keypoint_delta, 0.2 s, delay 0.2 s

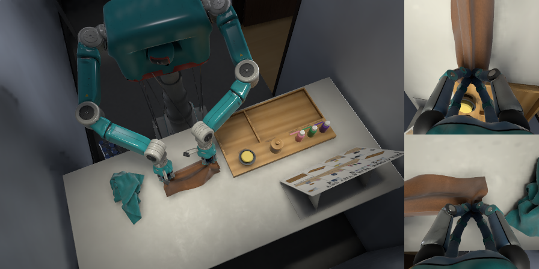R -232 1252 409, 6 98 -17, -91 12 41, 8, tips 0 -10 124, 9 0 123, 0 11 123, -9 0 122. L -48 1249 481, 7 98 -17, -91 13 40, 8, tips 0 11 123, 10 0 123, 0 -10 123, -9 0 123. Base. Camera 1355, -6 90 44, 100 6 0

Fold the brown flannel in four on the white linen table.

R479530553487504518502500512t500519488i477500484m500475484r523500484 L481531553501501513488505519t500482488i476500483m500525483r524500483 B500500500
